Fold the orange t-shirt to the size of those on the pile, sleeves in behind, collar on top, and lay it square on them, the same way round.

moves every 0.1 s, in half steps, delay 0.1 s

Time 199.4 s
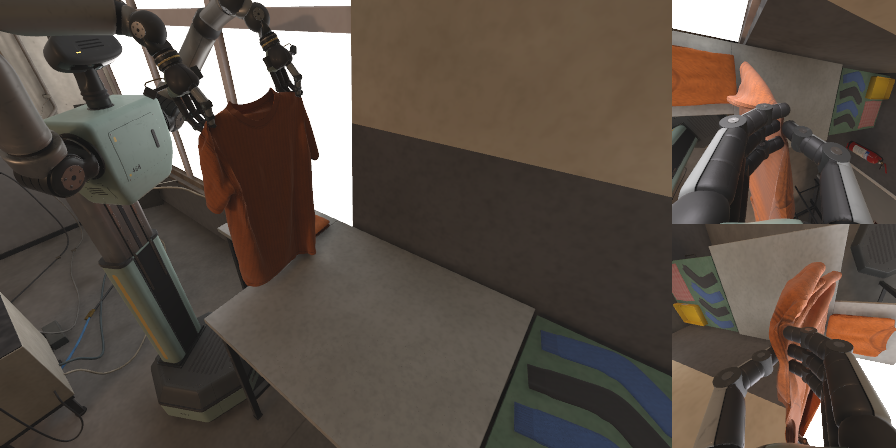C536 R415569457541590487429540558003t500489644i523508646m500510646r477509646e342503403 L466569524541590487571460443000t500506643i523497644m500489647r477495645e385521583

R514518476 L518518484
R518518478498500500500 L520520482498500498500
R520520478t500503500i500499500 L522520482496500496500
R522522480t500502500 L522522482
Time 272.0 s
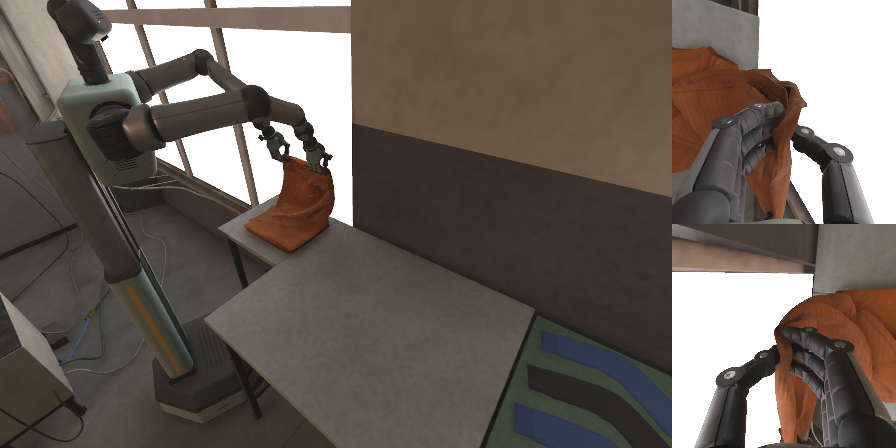C536 R482661569528588537448547429003t500492643i523508645m500513647r477510645e438562478 L433661607528588538553453571005t500508643i523490645m500486647r477490645e360555609

hold
hold
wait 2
R500498498
L498496496
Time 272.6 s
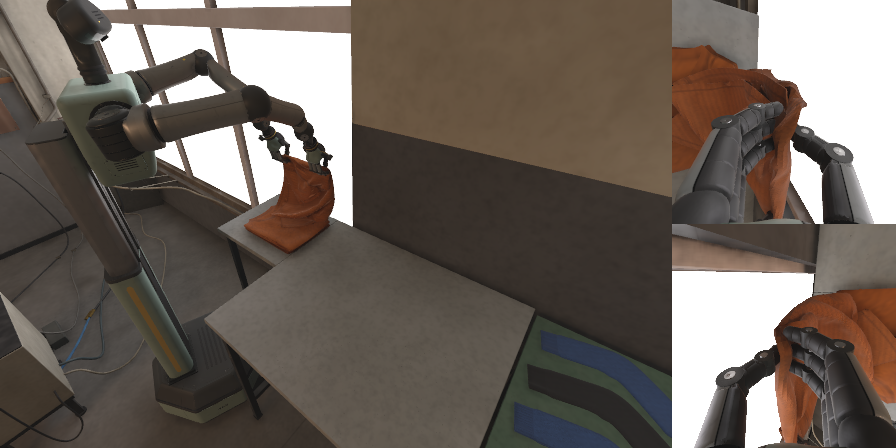C536 R482661569528588538448547429003t500492643i523508645m500513647r477510645e438563478 L433661607528588538552453571005t500508643i523490645m500486647r477490645e360555609

hold
hold
L498498498
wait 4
R496498494 L494498494
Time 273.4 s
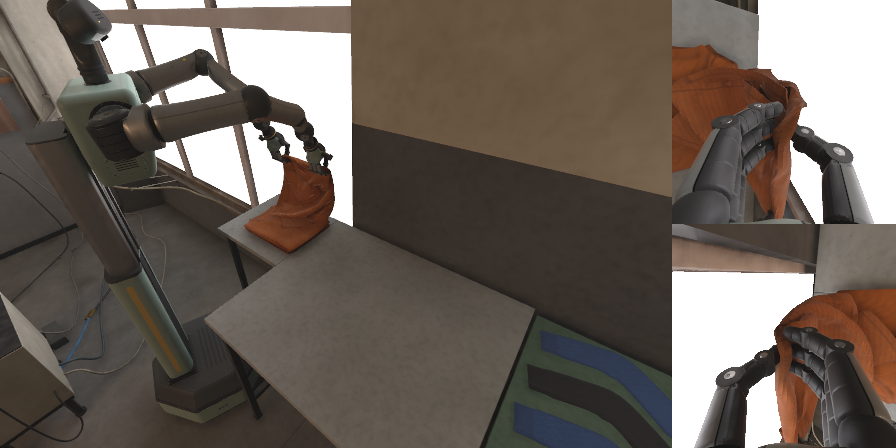C536 R482661570528588537448547429003t500492643i523508645m500513647r477510645e438563478 L434661606528588538552453571005t500508643i523490645m500486647r477490645e360555609

R492498490 L492498492
R488498486 L490498488
R484498484 L486498486
R482500484502500498500 L482500482
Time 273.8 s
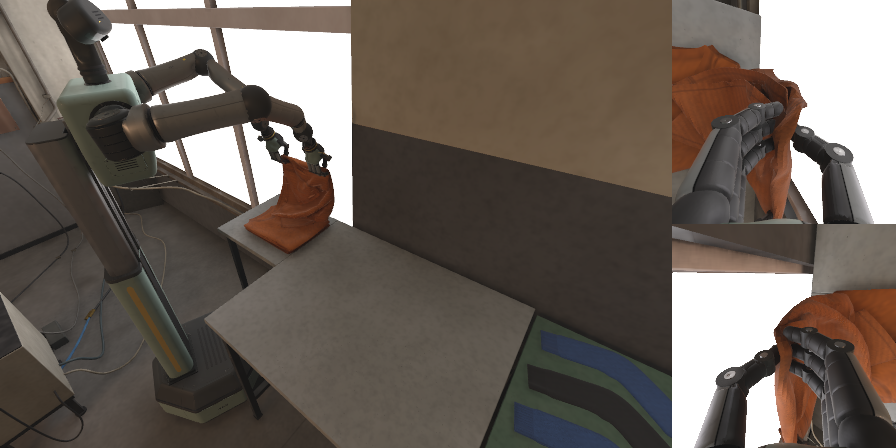C536 R480661567528588538447547429003t500492643i523508645m500513647r477510645e439562476 L432661604528588538552453571005t500508643i523490645m500486647r477490645e360554609

R482500482 L480502480502500498500
R480504478 L478504478
R478506476e504498488 L480506478
R478508474502500500500e506500484 L478508476
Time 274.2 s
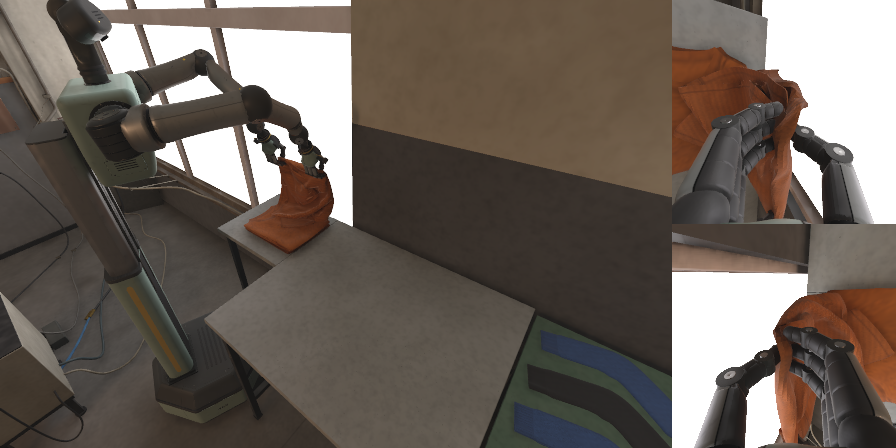C536 R477663563529588538448548429003t500492643i523508645m500513647r477510645e441561471 L428662600529588538552452570005t500508643i523490645m500486647r477490645e360555609

R476510474e506502482 L476512474502500500500
R478516474e504506486 L476516476
R478520476e506520482 L478520476
R480522478e508532476 L480522478
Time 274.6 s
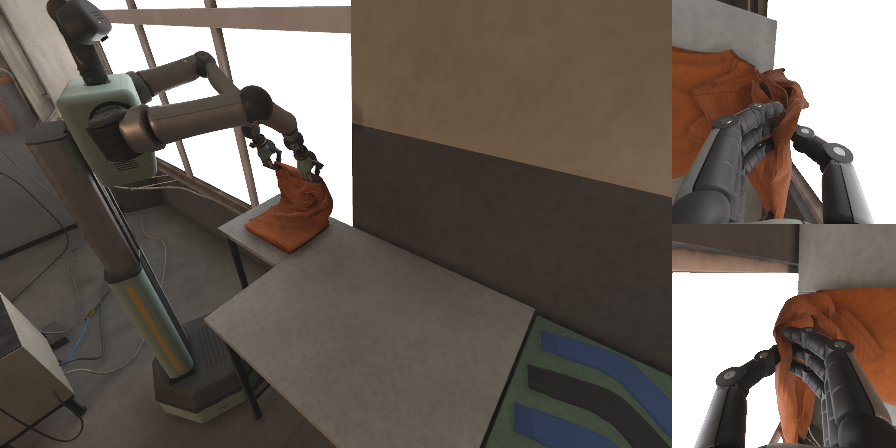C536 R472666558529587539448549430003t500492643i523508645m500513647r477510645e442562466 L423666595529587539552451570005t500508643i523490645m500486647r477490645e362557608

R478526478e506530478 L480526478
R480530478502500498500 L478530478
R480532478 L478532478
R482532478 L480530480502500498500
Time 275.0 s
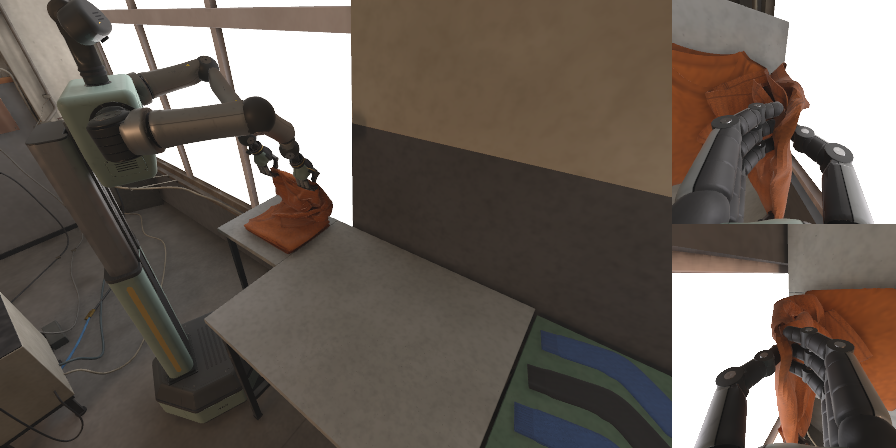C536 R468673553530587540448550430003t500492643i523508645m500513647r477510645e443567461 L420673590529587539552451570005t500508643i523490645m500486647r477490645e364561607

R480534478 L480534478
R480532480 L482534478
R480532480 L482532480
R480532480 L480530480e502542502
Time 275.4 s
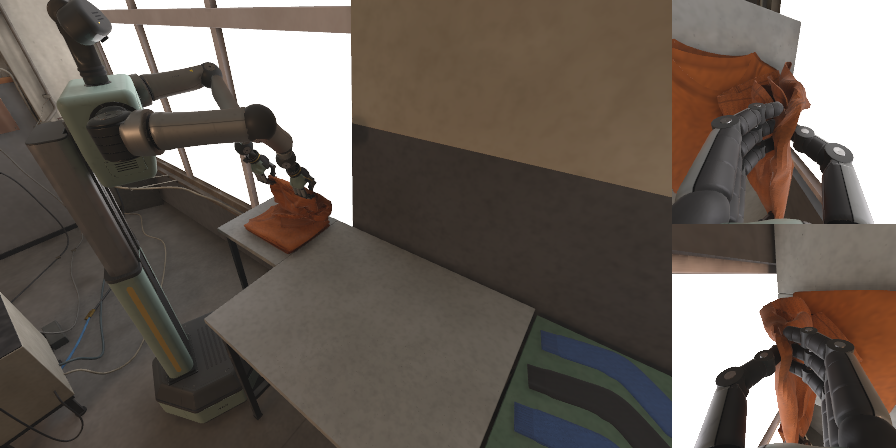C536 R464680549529587540448549430003t500492643i523508645m500513647r477510645e444571459 L416680586530587540552450570005t500508643i523490645m500486647r477490645e367567604

R480530480 L480530480
R480530480e500530488 L480530480
R480528480e500538480 L480528480
R482528478 L480528478
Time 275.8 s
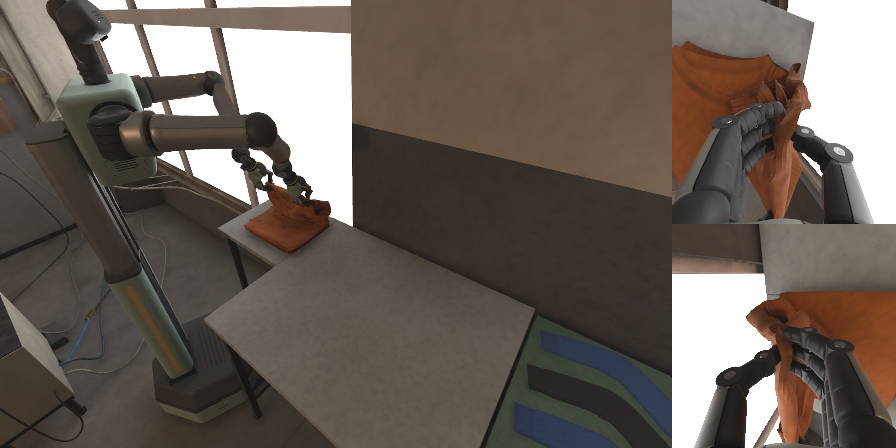C536 R461687545530587539448549430003t500492643i523508645m500513647r477509645e444577455 L412687582530587540552450570005t500508643i523490645m500486647r477490645e368575603

R482528478502500498500 L480530478
R480528480 L480530480
R478530480 L480530480
R480528482 L480528480
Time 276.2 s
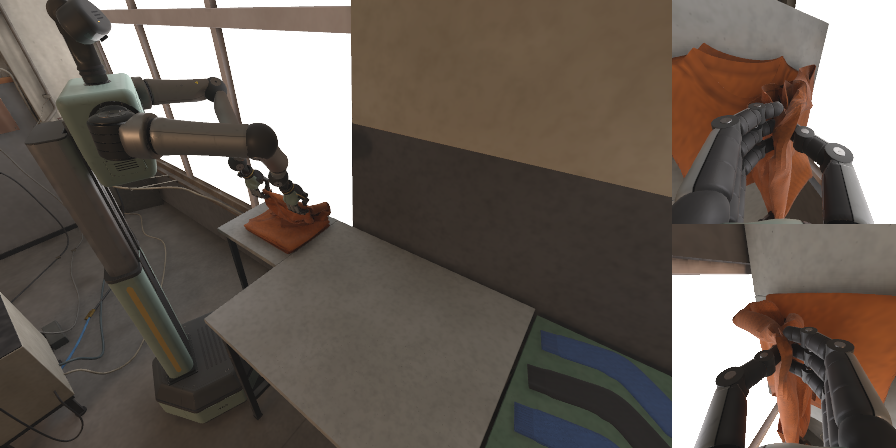C536 R457694540530586540449550431003t500492643i523508645m500513647r477509645e444581453 L408694577530587540552450570005t500508643i523490645m500486647r477490645e369581600

R480528480e496532484 L478528480
R480526480e496534474 L478526478
R480526476e496528478 L480526476
R480524476 L478526474
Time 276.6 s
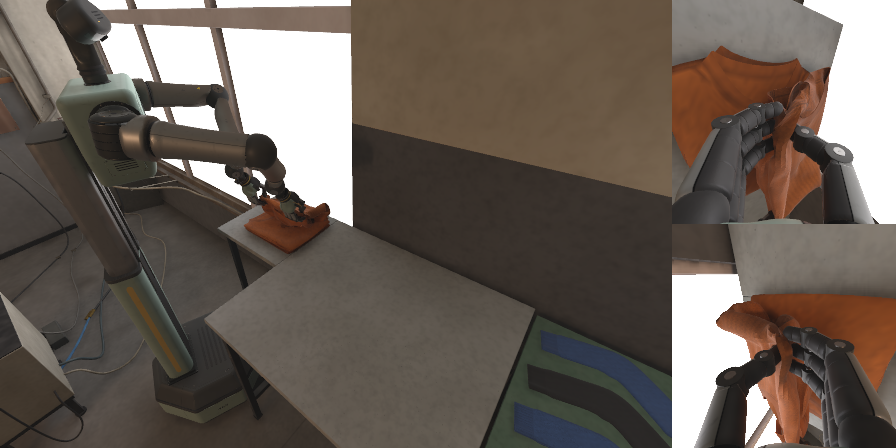C536 R453700535530587540449550430003t500492643i523508645m500513647r477509645e443588448 L404700573530587540552450569005t500508643i523490645m500486647r477490645e370587596

R478524476 L478524476
R478522476 L478522476
R478522476 L478522476
R480518478e494522480 L480518476
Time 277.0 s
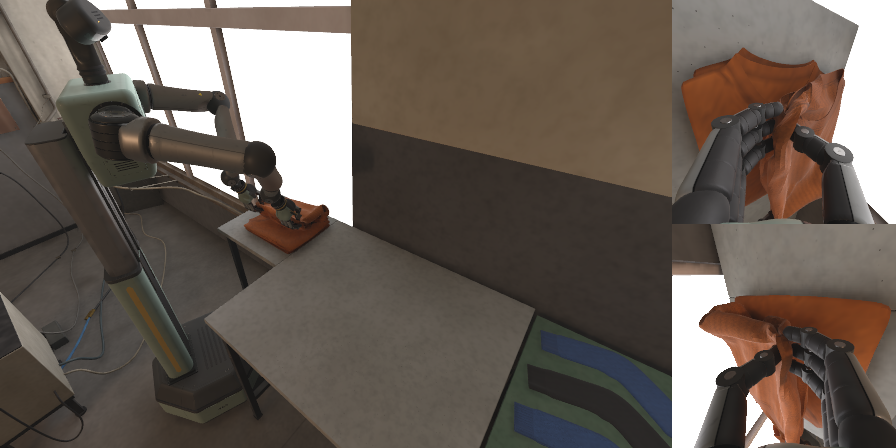C536 R449706530530587540449550430003t500492643i523508645m500513647r477509645e443591445 L400706567530587540552450569005t500508643i523490645m500486647r477490645e372593592

R482516480e492528472 L482516480
R484514480 L482514480
R484510484 L484512482
R486510486 L486510486
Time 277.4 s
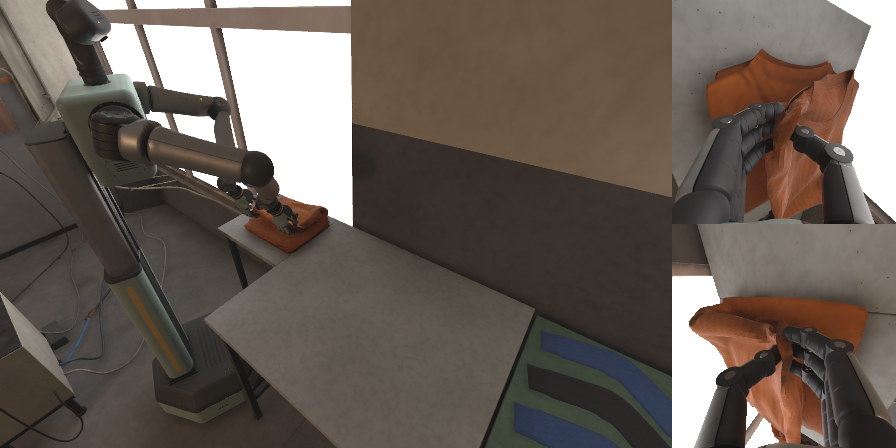C536 R446709526530587540449550430003t500492643i523508645m500513647r477509645e441595440 L397709563530587540552450569005t500508643i523490645m500486647r477490645e372597589

R488508488 L488508490
R490506490 L490504492
R492502494 L492504492
R496500496
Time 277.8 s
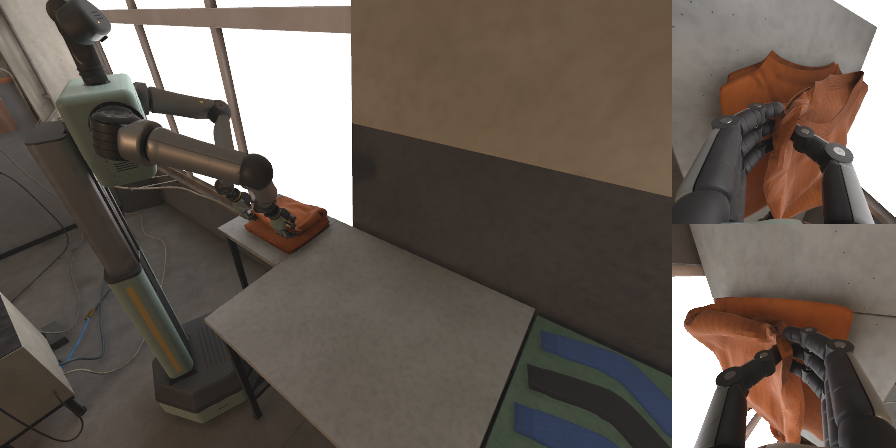C536 R444711524530587540448550430003t500492643i523508645m500513647r477509645e441596439 L395711561530587540552450569005t500508643i523490645m500486647r477490645e372599587

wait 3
L496498500
hold
R496498502
hold
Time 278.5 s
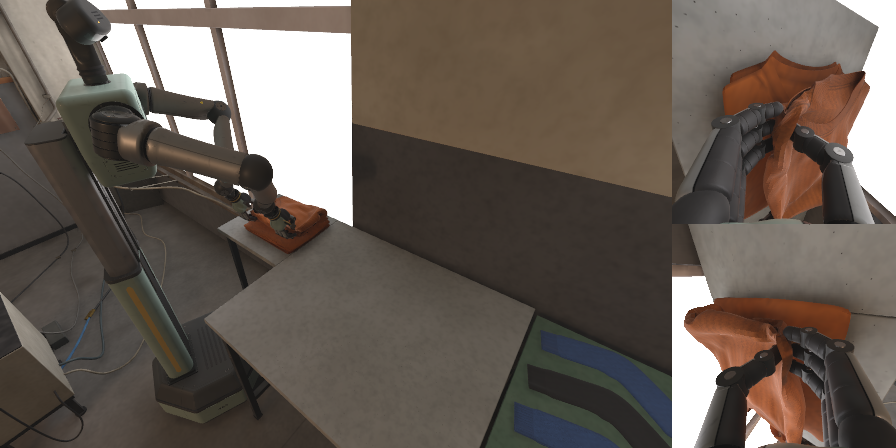C536 R444711523530587540448550430003t500492643i523508645m500513647r477509645e441596439 L395711560530587540552450569005t500508643i523490645m500486647r477490645e372599587

hold
R498498502
hold
hold
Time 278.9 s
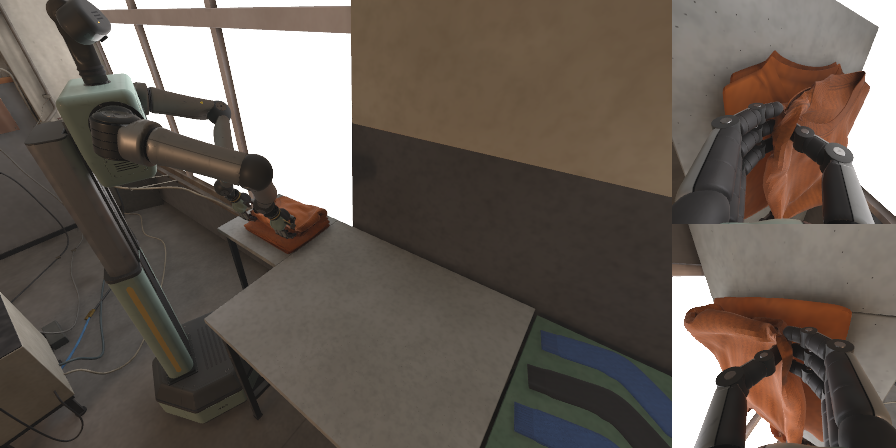C536 R444711524530587540448550430003t500492643i523508645m500513647r477509645e441596439 L395711560530587540552450569005t500508643i523490645m500486647r477490645e372599587

R496500498 L496500498
R494502494 L494500494
R492504490 L492502490
R490504488 L492504488
R490504488 L490506488
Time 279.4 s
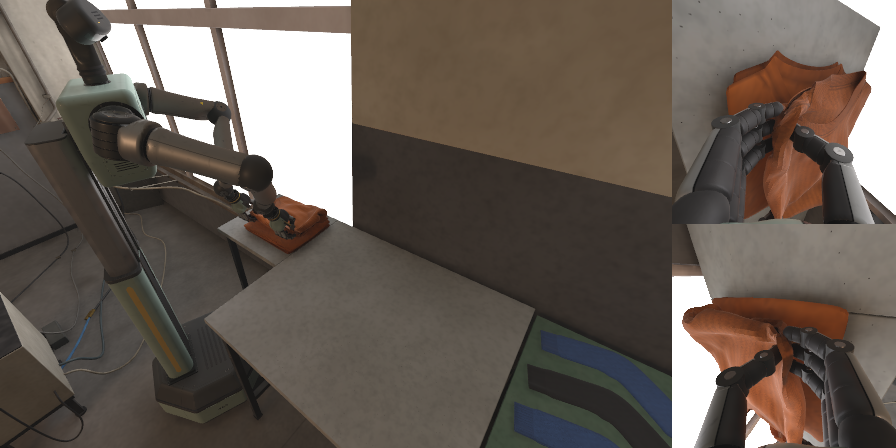C536 R443712522530587540449550430003t500492643i523508645m500513647r477509645e441597438 L394712559530587540552450569005t500508643i523490645m500486647r477490645e373601585

R490504490 L490506488
R490506490 L490506488
R490506490e494512484 L490506490
R492506490e490520480 L490508490
